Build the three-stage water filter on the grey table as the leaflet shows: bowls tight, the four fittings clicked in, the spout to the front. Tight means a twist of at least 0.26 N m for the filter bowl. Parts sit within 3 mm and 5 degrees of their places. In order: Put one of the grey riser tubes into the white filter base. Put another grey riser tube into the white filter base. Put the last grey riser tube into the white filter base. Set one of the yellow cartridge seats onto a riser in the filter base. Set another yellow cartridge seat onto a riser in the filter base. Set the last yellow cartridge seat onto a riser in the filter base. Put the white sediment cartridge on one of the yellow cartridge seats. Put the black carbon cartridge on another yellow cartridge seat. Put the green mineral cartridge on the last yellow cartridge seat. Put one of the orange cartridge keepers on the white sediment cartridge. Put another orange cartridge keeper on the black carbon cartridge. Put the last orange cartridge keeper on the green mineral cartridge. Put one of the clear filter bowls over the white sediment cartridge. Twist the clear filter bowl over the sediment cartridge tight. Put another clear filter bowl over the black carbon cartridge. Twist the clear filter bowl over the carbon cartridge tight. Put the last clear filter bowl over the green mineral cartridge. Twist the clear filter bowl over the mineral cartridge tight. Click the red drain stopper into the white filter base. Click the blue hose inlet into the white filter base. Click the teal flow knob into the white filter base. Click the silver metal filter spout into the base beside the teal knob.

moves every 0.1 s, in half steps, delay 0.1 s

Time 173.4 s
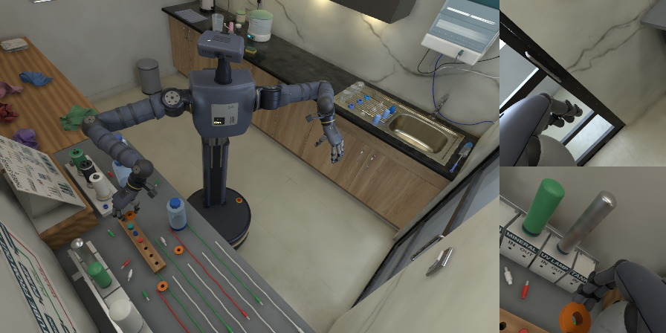C548 R398747407500600500420500441031t516521624i524568626m506568625r490543556l478542551e359696477 L608715473500600500448500586096t515512623i521394624m504394625r487393622l472396602e618691567

L496498498 B500500442
R496500500 L498500498 B500500434
R496500502 B500500429
Rt500512498m500497499 L498500500 B500500428
B500500430
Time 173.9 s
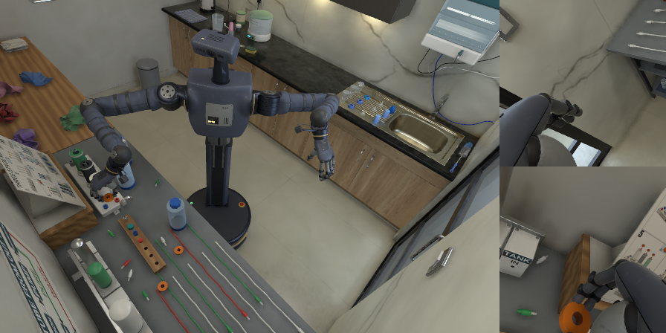C548 R367747433500600500407500463031t516521624i524567626m506568625r490543556l478542551e347696511 L586715443500600500471500596096t515512623i521394624m504394625r487393622l472396602e621691532

B500500434
B500500441
L502500500 B500500451
R502500498 B500500463
R504498498 L504500502 B500500477
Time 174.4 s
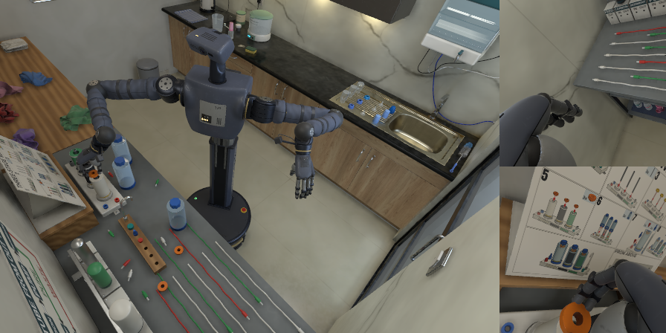C548 R347747460501600500402501483031t515521624i524567626m506568625r490543556l478542551e344696540 L564715424500600500492500600096t515512623i521394624m504394625r487393622l472396602e616691504

R504498498 B500500491
L504500502
R502500498
hold
hold
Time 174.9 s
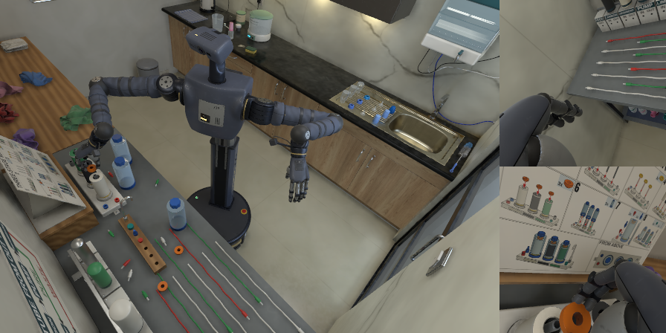C548 R346747461500600500401500484031t515521624i524567626m506568625r490543556l478542551e344696542 L563715423500600500494500600096t515512623i521394624m504394625r487393622l472396602e616691502

hold
R502508498
R504514496
R504520496500498500500
R504520496
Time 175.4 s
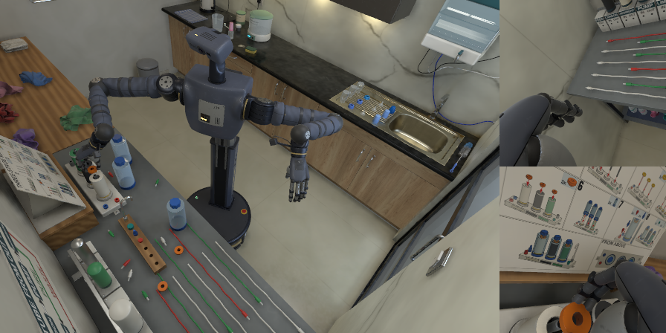C548 R347749461500600500401500484031t515521624i524567626m506568625r490543556l478542551e344697541 L563715424500600500494500600096t515512623i521394624m504394625r487393622l472396602e616691503

R502512498
R500504500
hold
hold
hold
hold
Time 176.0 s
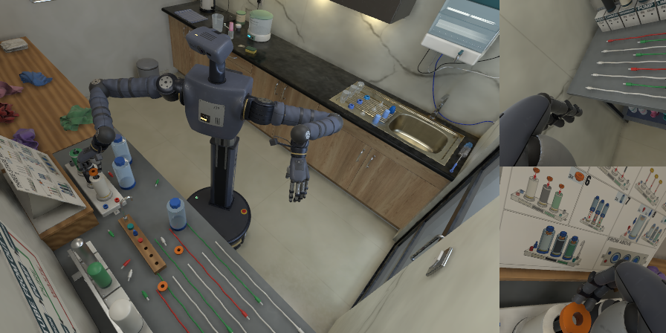C548 R347752460500600500401500483031t515521624i524567626m506568625r490543556l478542551e344698540 L563715424500600500493500600096t515512623i521394624m504394625r487393622l472396602e616691503

R498510502
R498522502
R498526502
R500526500
R500526500
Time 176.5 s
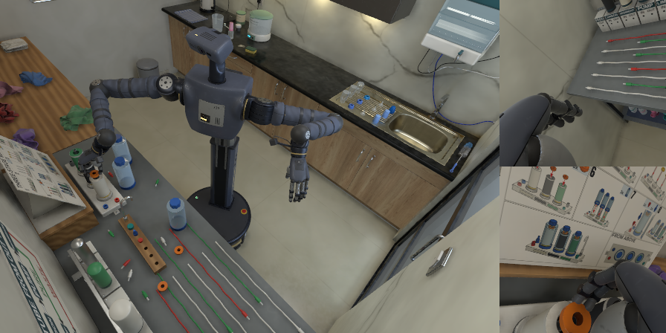C548 R347758461500600500401500483031t515521624i524567626m506568625r490543556l478542551e344699541 L562715424500600500494500600096t515512623i521394624m504394625r487393622l472396602e616691503

R500524500500500502500
R502514500
hold
hold
R500502500
Rt501509498i499494498m500498499
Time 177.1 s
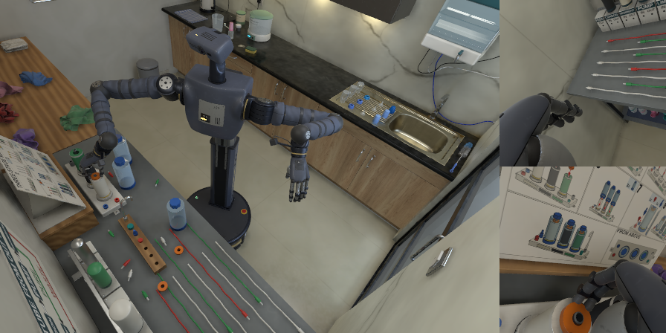C548 R347760461499600500401499483031t515521624i524567626m506568625r490543556l478542551e344700540 L563715424500600500494500600096t515512623i521394624m504394625r487393622l472396602e616691503

Rt500503500i500498500m500499500
R500500500t500499500i500501500m500501500
R500498500t500498500i500502500m500502500
R500496500t500497500i500504500m500504500
R500486500t500496500i500504500m500505500
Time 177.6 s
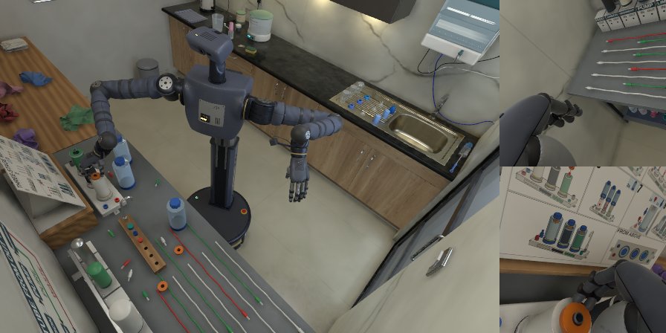C548 R347759461500600500401500483038t515518625i524571626m506571625r490543556l478542551e344700540 L562715424500600500494500600096t515512623i521394624m504394625r487393622l472396602e616691503

R500472498t500490500i500514500m500512500r500498503l501498502
R506456494t500494500i500511500r500499503l501497503
R514450488500498500500i500508499r500498506l500498505
R528462470500494500500r500499503
R546480450500492500500l500500503
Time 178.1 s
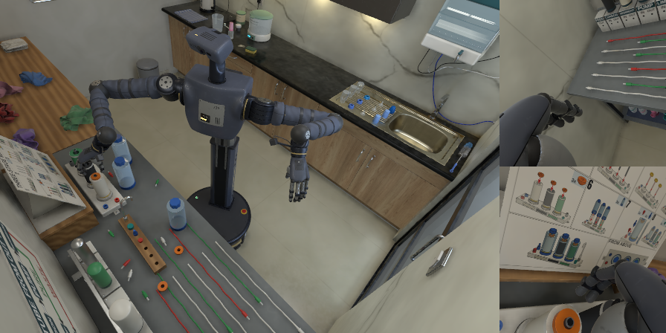C548 R351749456500600500402500481056t514511625i524582625m506582625r490541561l478539556e344699537 L563715424500600500494500600096t515512623i521394624m504394625r487393622l472396602e616691503

R562496434500492500500r500500502
R574506426500490500500l501500502e518530410
R580508424500488500500r500500502
R582506428500488500500r500500502l500500502
R584506432500488500500r500500502
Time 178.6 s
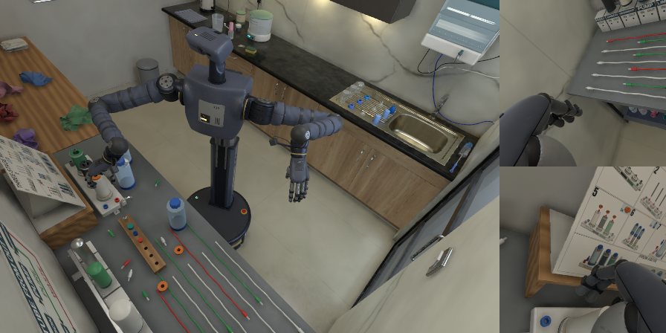C548 R370750438500600500404500472056t515511625i524583625m506582625r490541564l479539559e350708512 L563715423500600500493500600096t515512623i521394624m504394625r487393622l472396602e616691503

R584506434500488500500l500500501
R584510434500490500500r500499501e548516418
R586514436498490500500r500499501e552512422
R586526440498490500500e556518430
R584538446500490500500e558522438
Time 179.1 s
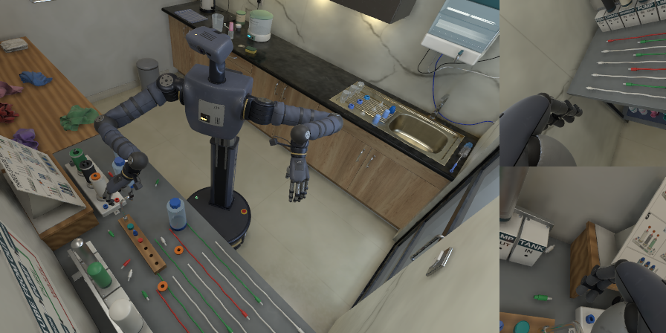C548 R396755419500600500408500461056t515511625i524583625m506582625r490540566l478539560e365713490 L563715423500600500493500600096t515512623i521394624m504394625r487393622l472396602e616691503

R582546450500490500500
R582552452498490500500
R582556454498490498500
R582556456498490498500
R584554458500490500500e572516460
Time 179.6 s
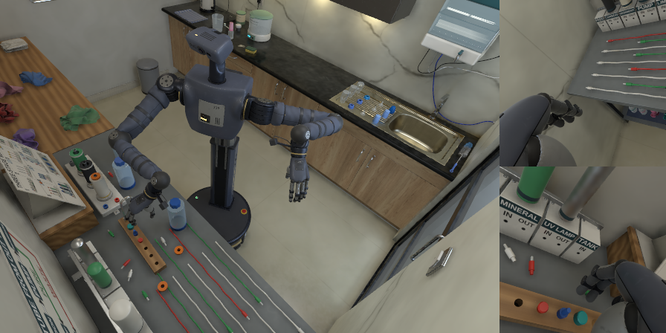C548 R417768407500600500411500454056t515511625i524583625m506582625r490540566l478539560e383721477 L563715424500600500493500600096t515512623i521394624m504394625r487393622l472396602e616691503

R584554460500490500500
R586554462498492500500
R586556466498492500500
R584554468498490500500
R578556472498492500500
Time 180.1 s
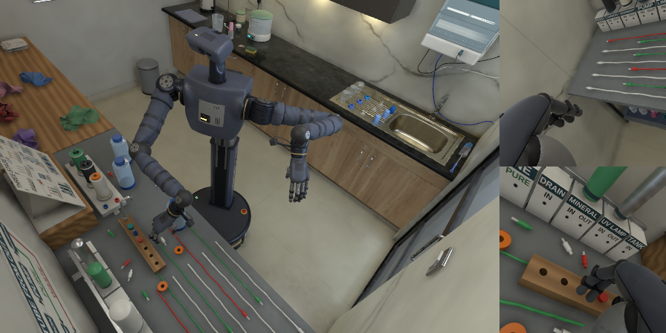C548 R441783396499600500416500446056t515511625i524583625m506582625r490540566l478539560e407726469 L563715423500600500493500600096t515512623i521394624m504394625r487393622l472396602e616691503

R556556480498494500500e568510492
R532548488
R512528496500498498500
R502510500
hold
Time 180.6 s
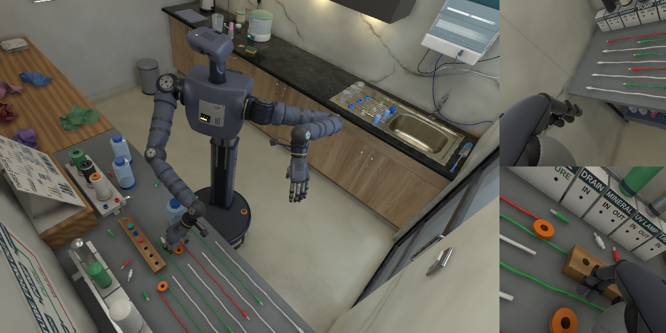C548 R449794393500600500418500443056t515511625i524583625m506582625r490540566l478539560e418728468 L562715424500600500494500600096t515512623i521394624m504394625r487393622l472396602e616691503

hold
R500510502
R500522502
R500526500
R498526500
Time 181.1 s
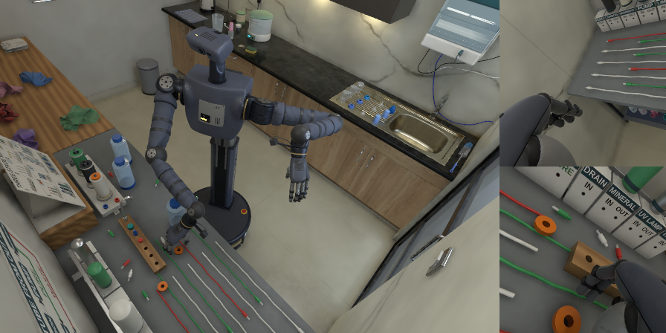C548 R450797394500600500418500443056t515511625i524583625m506582625r490540566l478539560e420729468 L563715424500600500494500600096t515512623i521394624m504394625r487393622l472396602e616691503

R498526502
R500524500
R500514500
hold
hold
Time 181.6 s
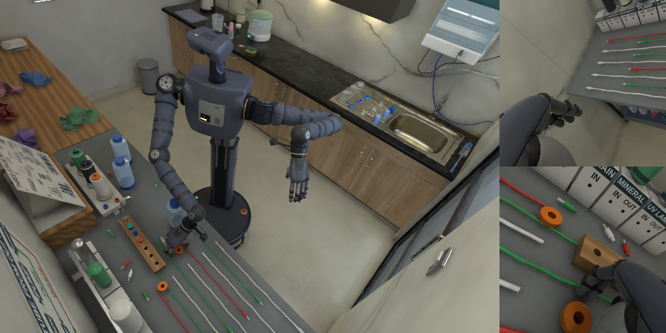C548 R449802394500600500418500443056t515511625i524583625m506582625r490540566l478539560e422731469 L563715424500600500494500600096t515512623i521394624m504394625r487393622l472396602e616691503

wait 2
R500500500t500505500i500495500m500495500
hold
R502500500t500505500i500495500m500495500
Rt500504500i500495500m500495500
Rt500504500i500495500m500495500
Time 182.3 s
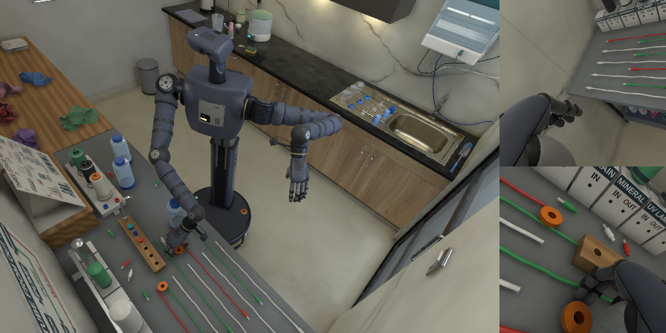C548 R450802394500600500418500443043t515517625i524576625m506575625r490540566l478539560e422731469 L563715424500600500494500600096t515512623i521394624m504394625r487393622l472396602e616691503

Rt500504500i500495500m500495500
Rt500504500i500496500m500495500
Rt500505500i500496500m500495500
Rt500505500i500496500m500495500
Rt500500499i500496501m500501500
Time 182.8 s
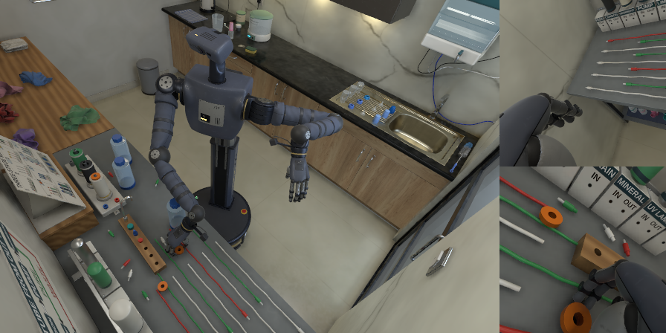C548 R450802394500600500418500443034t515521625i524570625m506570626r490540566l478539560e422731469 L563715424500600500494500600096t515512623i521394624m504394625r487393622l472396602e616691503

Rt500503499i499500500m500499499
Rt501508499i499499500m500496499r500500499l501500499
Rt501513498i499497498m500494498r500500497l501500497
Rt501513498i500495499m500493498
R498488500i500494499r500500497l501500497
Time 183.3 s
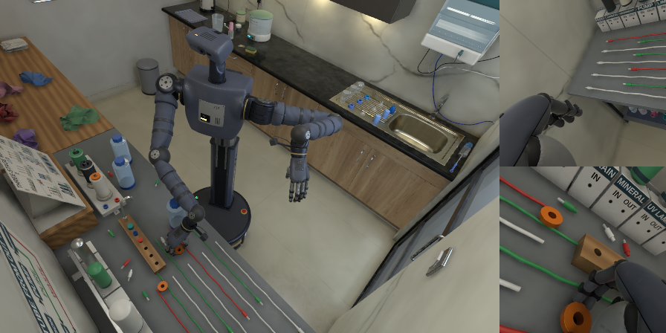C548 R450802394500600500418500443033t515522624i524570625m506570625r490540563l479539557e422731469 L563715424500600500494500600096t515512623i521394624m504394625r487393622l472396602e616691503

R498466500m500493498r500500497l501500497
R488444504500502500500
R470430510500506500500r500500497l500500498e444476494
R448428518500508500500r500501497l500500498e428476498
R430434524500510500500e418480508
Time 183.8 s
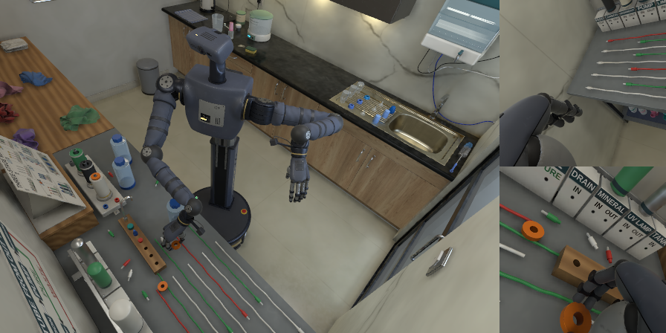C548 R443787396500600500416500446032t515522625i524569626m506570625r490540559l479539554e410726468 L563715423500600500494500600096t515512623i521394624m504394625r487393622l472396602e616691503

R418438530500512500500e416482516
R416440534502514500500r499501498l500501499e418482522
R416440536502514500500e422480524
R418440536500512500500
R418440538500512500500r500501499l500501499
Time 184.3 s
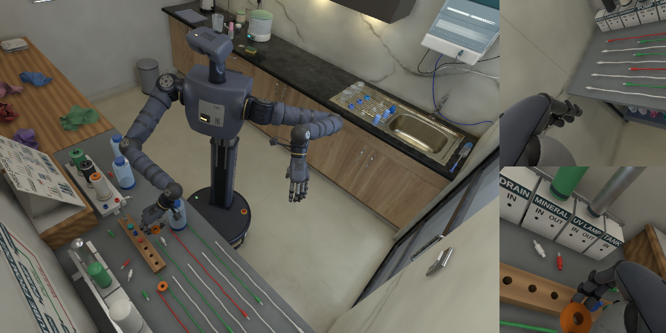C548 R418769406500600499409499458032t515522625i524569626m506570625r490541557l479540552e387721474 L563715423500600500494500600096t515512623i521394624m504394625r487393622l472396602e616691503

R420440540502514500500
R420438542502514500500
R422440544502514500500r500502499l500501499e438466536
R420444546502514500500e432446538
R418450548500514502500e430430542
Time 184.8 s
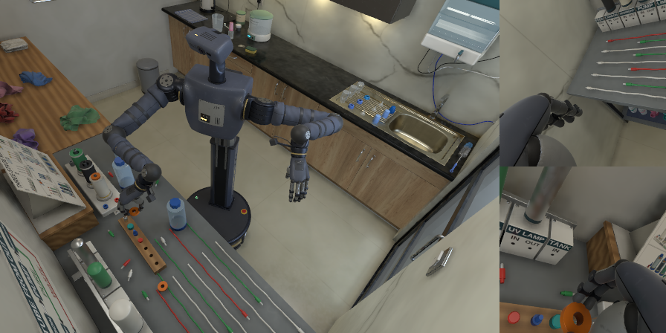C548 R399754416500600499405500469032t515522625i524569626m506570625r490543556l478542551e369712485 L563715423500600500494500600096t515512623i521394624m504394625r487393622l472396602e616691503

R416464554500514500500e432430552
R414480558502514500500e438436560
R412492564502516500500e446460570
R414496566502516500500e452478578
R416498566502516500500e460486578
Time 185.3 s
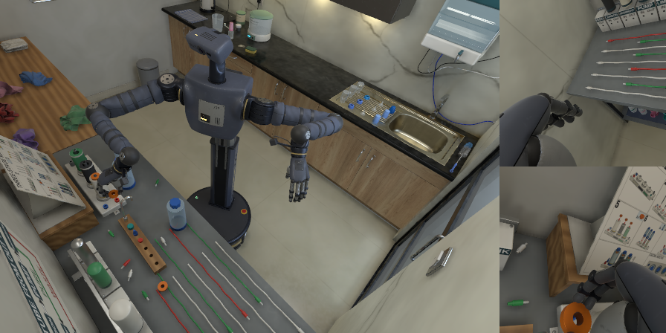C548 R375749433500600500402500483032t515522625i524569626m506570625r490543555l478542550e352699503 L563715424500600500494500600096t515512623i521394624m504394625r487393622l472396602e616691503

R418496568500516500500e464488584
R420496570500516500500e470486584
R422496572500518500500
R422498574500518500500
R424498578502516500500
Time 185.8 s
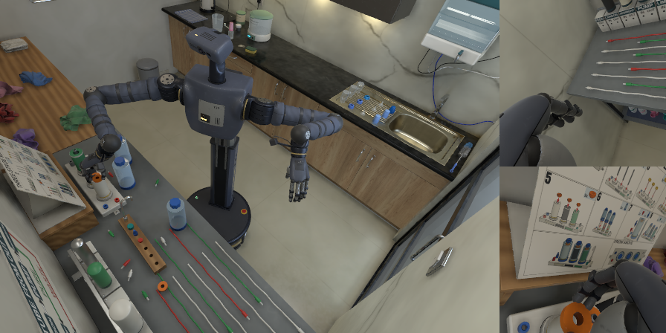C548 R352748452500600499400500499032t515522625i524569626m506570625r490543555l478542550e344695526 L563715424500600500494500600096t515512623i521394624m504394625r487393622l472396602e616691503

R428496578502516500500
R428496580500518500500
R434498578500516500500
R442502572500514500500
R454510558500512500500
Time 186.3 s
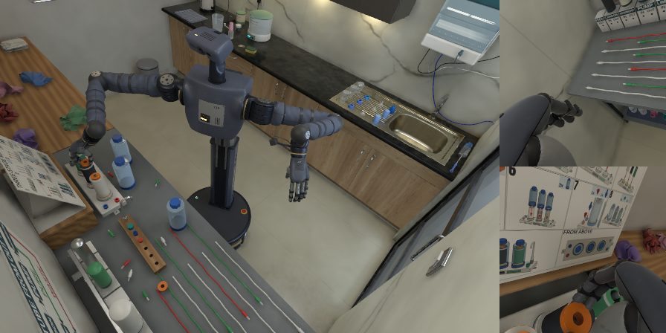C548 R333747474500600500401500514032t515522625i524569626m506570625r490543555l478542550e344690549 L562715424500600500494500600096t515512623i521394624m504394625r487393622l472396602e616691503

R468524540500510502500
R484526522
R494514506
hold
hold
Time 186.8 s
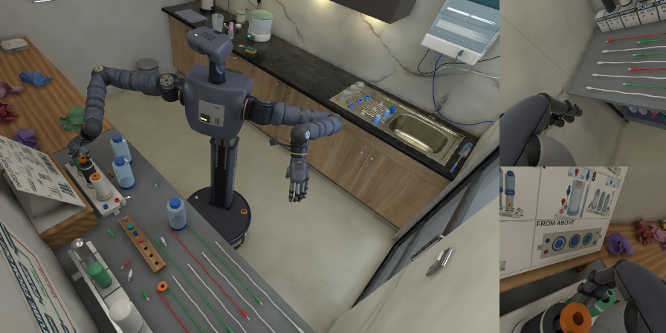C548 R329752479499600500402499518032t515522625i524569626m506570625r490543555l478542550e344688554 L563715423500600500494500600096t515512623i521394624m504394625r487393622l472396602e616691503

hold
hold
R500510500
R498522500
R498526500
R498526500500500498500
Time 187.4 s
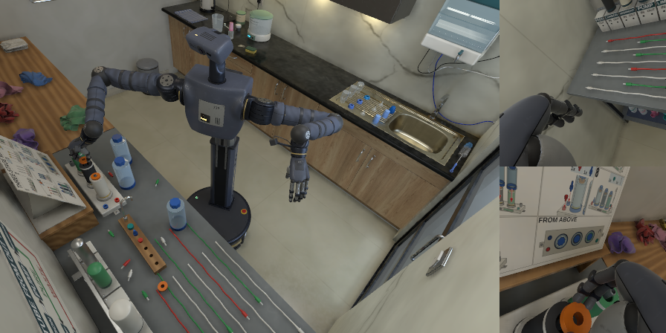C548 R329755479499600500402499518032t515522625i524569626m506570625r490543555l478542550e344689553 L563715424500600500494500600096t515512623i521394624m504394625r487393622l472396602e616691503

R500526500
R500522500
R500512500
hold
R502502500
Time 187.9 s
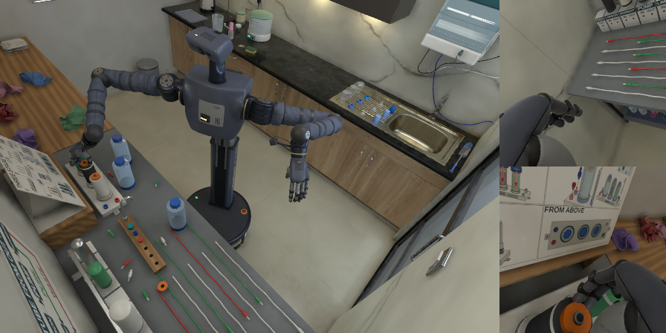C548 R329760479500600499402500518032t515522625i524569626m506570625r490543555l478542550e344690552 L563715424500600500494500600096t515512623i521394624m504394625r487393622l472396602e616691503

hold
Rt500509498i499496499m500495499
R500500500t500503500i500499500m500498500
Rt500499500i500501500m500501500
R500498500t500498500i500502500m500502500
R500496500t500497500i500504500m500504500
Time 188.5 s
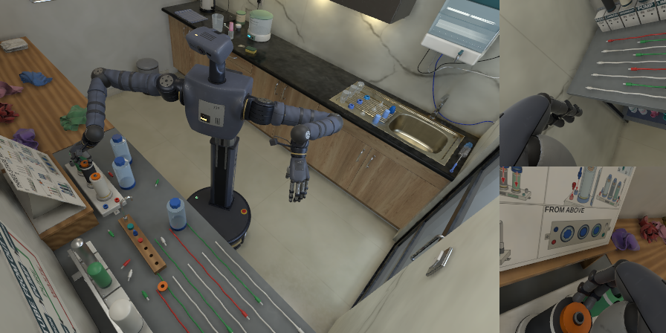C548 R329760479500600500402500518036t515520625i524571626m506571626r490543555l478542550e344690552 L563715424500600500494500600096t515512623i521394624m504394625r487393622l472396602e616691503

R500486500t500496500i500504500m500504500
R500474500t500491500i500511500m500510500r500498504l501498504
R502458496500498500500t500493500l500499503
R504450490500496500500r500498507l501498506
R510458478502492500500r500499504l500499503
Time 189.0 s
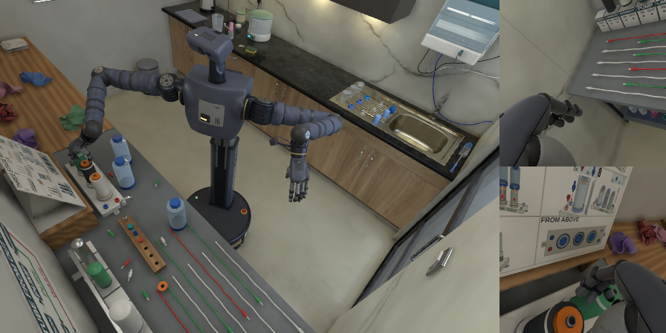C548 R329751478500600499401500517055t515512625i524582626m506582626r490541560l478540554e344689553 L563715424500600500494500600096t515512623i521394624m504394625r487393622l472396602e616691503

R516474462502484500500
R526488442500476500500r500500502l500500502
R534496430500470500500
R540498422500466500500r500500502
R544498420498464500500r500500502l501500502
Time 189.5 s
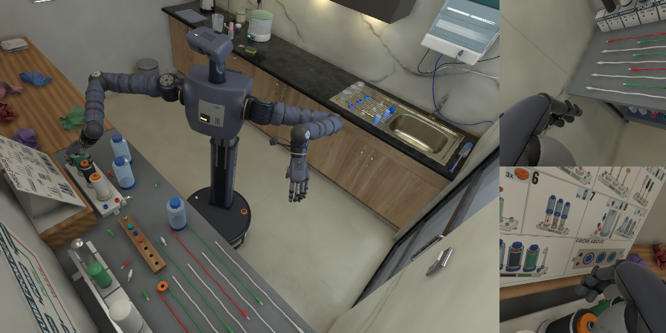C548 R338747460500600500401500489056t515511625i524582626m506582626r490541564l478539558e343692542 L562715424500600500494500600096t515512623i521394624m504394625r487393622l472396602e616691503

R546500422498464500500e500508446
R548500422500466500500
R550498422500466500500
R552498424498464500500
R552498426498466500500
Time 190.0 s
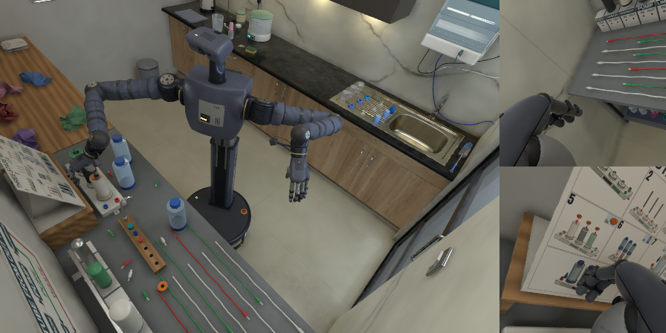C548 R351747441500600500408500460056t515511625i524582626m506582626r490541566l479539559e344695526 L563715423500600500493500600096t515512623i521394624m504394625r487393622l472396602e616691503

R552500430500468500500
R546504440500472500500
R538508452498476500500
R526520466498484500500
R514528482500490500500e506506484
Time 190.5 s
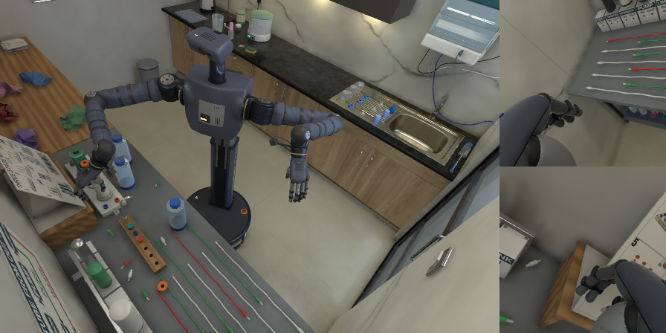C548 R362749425500600500421500439056t515511625i524582626m506582626r490541566l479539559e348699514 L563715423500600500494500600096t515512623i521394624m504394625r487393622l472396602e616691503

R508520492e502500494
R502506498
hold
hold
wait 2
B500500503
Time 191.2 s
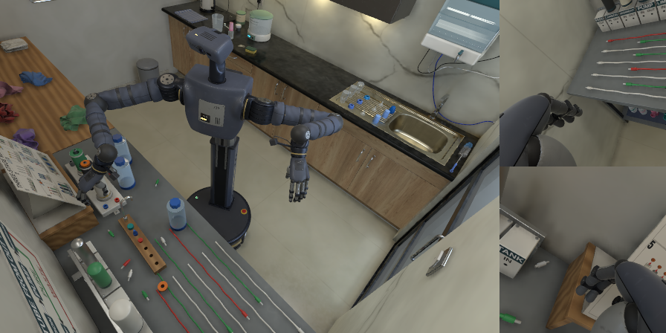C548 R363752424500600500422500437056t515511625i524582626m506582626r490541566l479539559e348699513 L563715424500600500494500600096t515512623i521394624m504394625r487393622l472396602e616691503

B500500513
B500500528
L504500502 B500500542
R504498498 B500500553
R504498498 B500500562
